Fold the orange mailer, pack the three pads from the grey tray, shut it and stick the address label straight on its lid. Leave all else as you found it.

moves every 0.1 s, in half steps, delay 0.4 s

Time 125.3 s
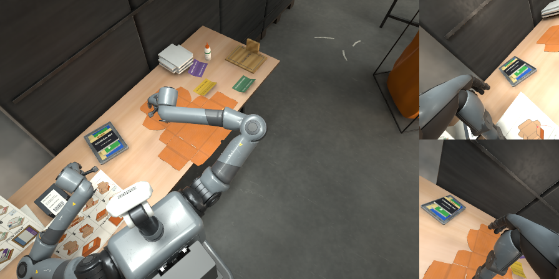C559 R429759439500600501437499577096t517487622i529606624m506607625r482607621e529712383 L353775365500600500563500423096t517513622i529394623m506393625r482393621e329773278

hold
E509499
E533498
E567496
E599494
E622492
E629491
E620492
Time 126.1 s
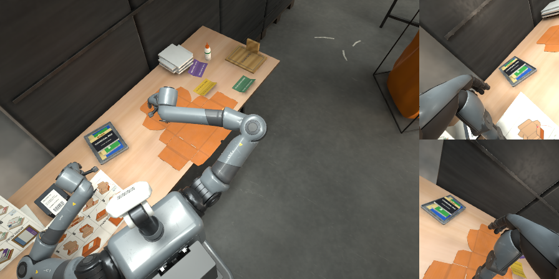C559 R429759439499600501437499577096t517487622i529606624m506607625r482607621e529712383 L353775365500600500563500423096t517513622i529394623m506393625r482393621e329773278

E595494
E560496
hold
hold
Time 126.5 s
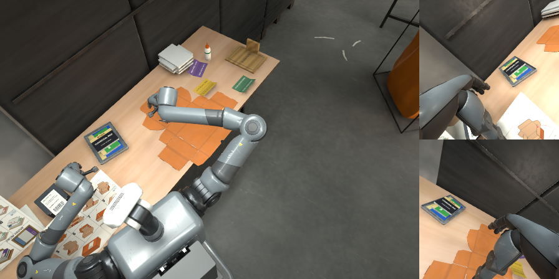C559 R429759439499600501437499577096t517487622i529606624m506607625r482607621e529712383 L353775365500600500563500423096t517513622i529394623m506393625r482393621e329773278

hold
hold
hold
hold
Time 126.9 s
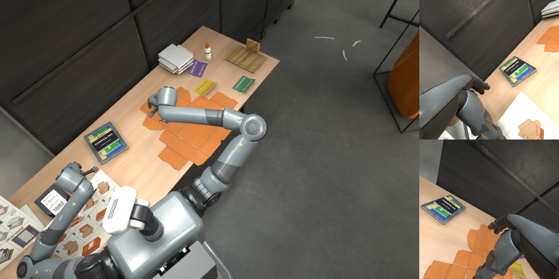C559 R429759439499600501437499577096t517487622i529606624m506607625r482607621e529712383 L353775365500600500563500423096t517513622i529394623m506393625r482393621e329773278

E499500
E489500
E469501
E443503
E414504
E387505
E364506
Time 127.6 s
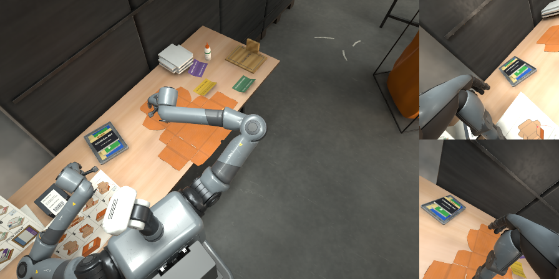C559 R429759439500600501437499577096t517487622i529606624m506607625r482607621e529712383 L353775365500600500563500423096t517513622i529394623m506393625r482393621e329773278

E347507
E335508
E329508
E331507
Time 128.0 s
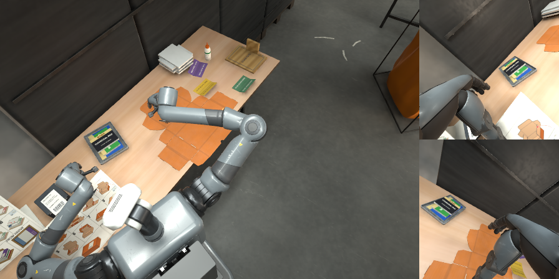C559 R429759439500600501437499577096t517487622i529606624m506607625r482607621e529712383 L353775365500600500563500423096t517513622i529394623m506393625r482393621e329773278

E338507
E352506
E372506
E396505
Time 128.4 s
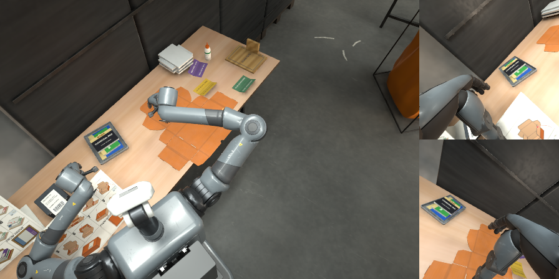C559 R429759439500600501437499577096t517487622i529606624m506607625r482607621e529712383 L353775365500600500563500423096t517513622i529394623m506393625r482393621e329773278

E424504
E455502
hold
hold
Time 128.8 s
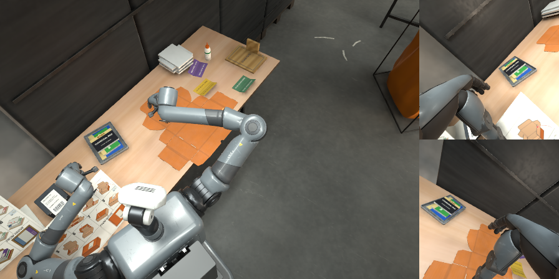C559 R429759439499600501437499577096t517487622i529606624m506607625r482607621e529712383 L353775365500600500563500423096t517513622i529394623m506393625r482393621e329773278

hold
hold
hold
hold
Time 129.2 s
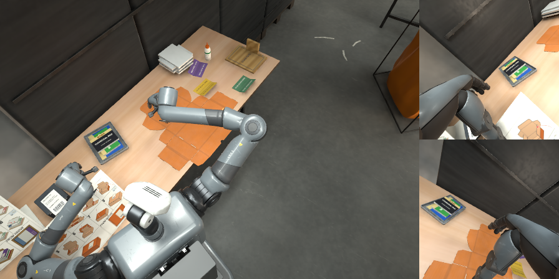C559 R429759439500600501437499577096t517487622i529606624m506607625r482607621e529712383 L353775365500600500563500423096t517513622i529394623m506393625r482393621e329773278

L496486505e492480502
L492470510e484454505
L486452515e480434505
L483438522e480422509
L480428526e482408506
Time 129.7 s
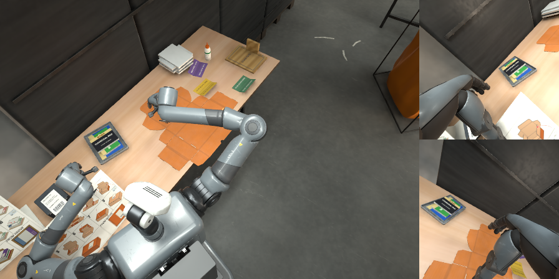C559 R429759439499600501437499577096t517487622i529606624m506607625r482607621e529712383 L353774366500600500563500423096t517513622i529394623m506393625r482393621e329773278

L479424527e489410509
L479428524e494422510
L485442518502500499500e498448508
L488458512
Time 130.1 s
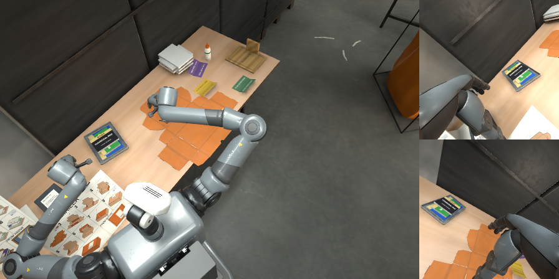C559 R429759439500600501437499577096t517487622i529606624m506607625r482607621e529712383 L349763369499600499563500423096t517513622i529394623m506393625r482393621e325760279

L491472508
L496486505
hold
hold
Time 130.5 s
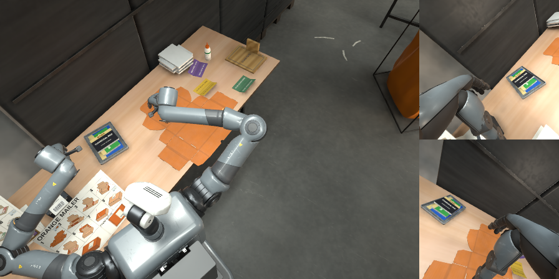C559 R429759439500600501437499577096t517487622i529606624m506607625r482607621e529712383 L346749374500600499563500423096t517513622i529394623m506393625r482393621e324743282

hold
B500500499
B500500494
B500500487
L500500500 B500500480
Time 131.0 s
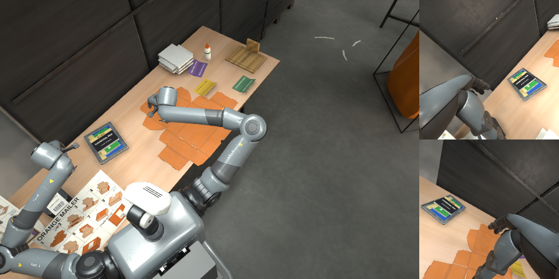C559 R429759439500600501437499577096t517487622i529606624m506607625r482607621e529712383 L345747375500600500563500423096t517513622i529394623m506393625r482393621e324742283

R503500501 B500500474
L504500502 B500500467
R503500501 B500500461
B500500456
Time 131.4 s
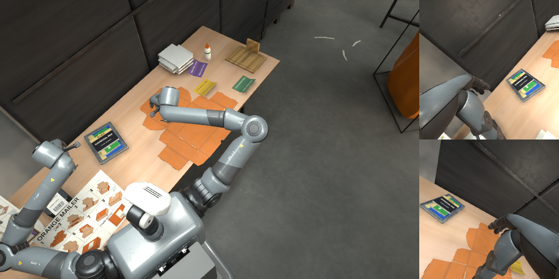C559 R431759439500600501438499578096t517487622i529606624m506607625r482607621e530712382 L346747377500600500562500422096t517513622i529394623m506393625r482393621e324742285

B500500451
B500500446
R502500499 B500500441
B500500436
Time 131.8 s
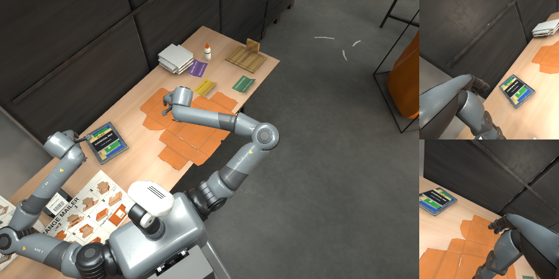C559 R448759441500600501447499585096t517487622i529606624m506607625r482607621e539713374 L357747388500600500553500415096t517513622i529394623m506393625r482393621e324742297

B500500432
R503498500 B500500428
B500500425
L503498500 B500500421
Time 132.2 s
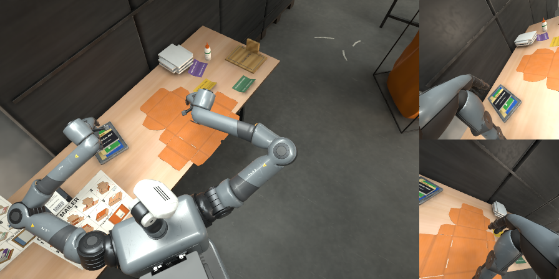C559 R474759439500600501462499592096t517487622i529606623m506607625r482607621e552713360 L374747403500600500538500408096t517513622i529394623m506393625r482393621e327742318

R501500498 B500500419
B500500417
L500500500 B500500415
B500500413
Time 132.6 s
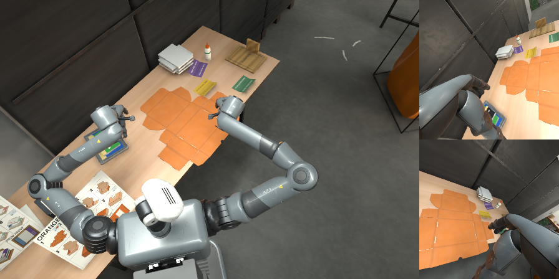C559 R506759431500600501483499598096t517487622i529606623m506607625r482607621e565714337 L401747417500600500517500401096t517513622i529394623m506393625r482393621e336742344

B500500413
B500500414
B500500414
B500500415
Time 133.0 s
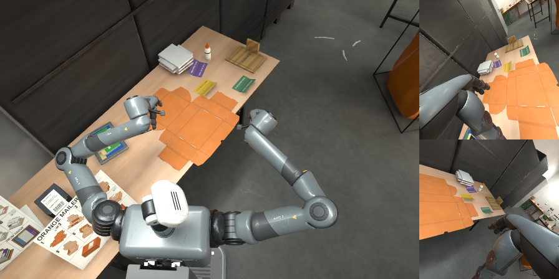C559 R540759413500600501508499600096t517487622i529606623m506607625r482607621e573714308 L435747426500600500492500400096t517513622i529394623m506393625r482393621e353742371

B500500417
B500500419
B500500421
B500500424
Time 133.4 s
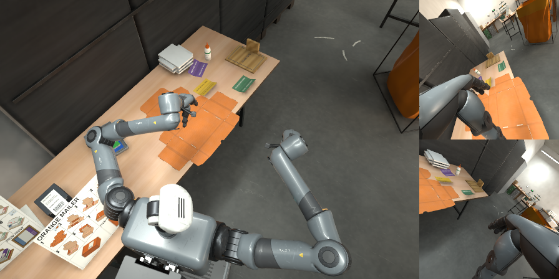C559 R569759386500600501533499594096t517487622i529606623m506607625r482607621e574714276 L470747426500600500467500406096t517513622i529394623m506393625r482393621e378742393

B500500428
B500500432
B500500436
L496500501 B500500440
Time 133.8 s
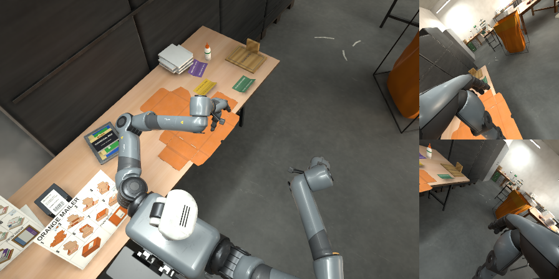C559 R587759360500600501552499585096t517487622i529606623m506607625r482607621e567714247 L499747419500600500448500415096t517513622i529394623m506393625r482393621e405742408

R498500501 B500500445
B500500451
B500500457
R499498503 B500500463
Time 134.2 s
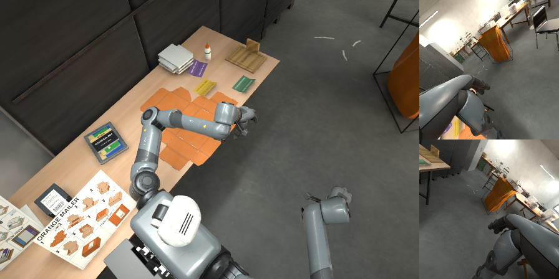C559 R599759327501600501570499571096t517487622i529606623m506607625r482607621e556714224 L527747405500600500430500429096t517513622i529394623m506393625r482393621e431742416

L498500501 B500500469
B500500475
R498500501 B500500481
R498500501 L498500501 B500500488
